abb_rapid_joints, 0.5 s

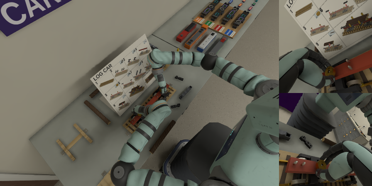R joints 76 35 -53 67 158 -130 -50, 492 -98 935, -5 4 -100, -82 57 6, 20, tips 13 23 104, 19 56 105, 5 55 104. L joints 74 44 -66 118 86 -132 149, 492 102 935, 6 2 -100, -93 -35 -7, 18, tips 13 -25 104, 20 -56 105, 6 -54 105. Torso joints 234. Base. Camera 269 315 1711, 35 -35 -87, -76 -65 -4
T_ROB_R: MoveAbsJ [75.6,35.0,-52.7,66.7,157.9,-129.5,-49.7], vmax, fine, tool0;
T_ROB_R: g_MoveTo 19.9;
T_ROB_R: Set_thumb [12.7,23.4,104.0];
T_ROB_R: Set_index [19.4,56.3,105.1];
T_ROB_R: Set_middle [4.9,55.5,104.5];
T_ROB_L: MoveAbsJ [74.4,43.5,-65.8,117.8,85.9,-131.9,149.2], vmax, fine, tool0;
T_ROB_L: g_MoveTo 17.7;
T_ROB_L: Set_thumb [12.7,-24.8,103.9];
T_ROB_L: Set_index [19.6,-55.8,105.2];
T_ROB_L: Set_middle [5.6,-54.4,104.6];
Set_torso [233.5];
Set_base [0.0,0.0,0.0];

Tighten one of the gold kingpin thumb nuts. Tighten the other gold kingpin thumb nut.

T_ROB_R: MoveAbsJ [61.2,44.8,-41.7,89.4,129.1,-93.4,-27.5], vmax, fine, tool0;
T_ROB_R: g_MoveTo 2.3;
T_ROB_R: Set_thumb [13.9,36.9,100.5];
T_ROB_R: Set_index [18.4,48.3,102.8];
T_ROB_R: Set_middle [4.9,49.4,102.8];
T_ROB_L: MoveAbsJ [63.2,54.6,-56.5,121.9,65.6,-86.8,85.2], vmax, fine, tool0;
T_ROB_L: g_MoveTo 1.8;
T_ROB_L: Set_thumb [13.8,-39.0,99.6];
T_ROB_L: Set_index [18.6,-47.6,103.1];
T_ROB_L: Set_middle [5.4,-47.6,102.2];
Set_torso [235.3];
Set_base [0.0,0.1,0.0];
